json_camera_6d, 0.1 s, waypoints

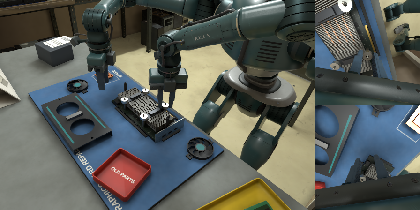R -181 -75 794, -4 78 63, 12 -62 78, 31. L 26 -4 765, -5 78 63, 99 -3 12, 23. Base. Camera 544, 5 -78 -63
{"right": {"position": [-0.181, -0.075, 0.794], "rotation": [-0.992, -0.106, 0.068, 0.119, -0.618, 0.777], "gripper": 0.031}, "left": {"position": [0.026, -0.004, 0.765], "rotation": [-0.115, -0.629, 0.769, 0.992, -0.032, 0.122], "gripper": 0.023}, "base": [0.000, 0.000, 0.000]}

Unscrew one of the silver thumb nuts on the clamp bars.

{"right": {"position": [-0.181, -0.075, 0.794], "rotation": [-0.993, -0.103, 0.064, 0.114, -0.619, 0.777], "gripper": 0.031}, "left": {"position": [0.026, -0.004, 0.765], "rotation": [-0.108, -0.625, 0.773, 0.993, -0.028, 0.116], "gripper": 0.027}, "base": [0.000, 0.000, 0.000]}
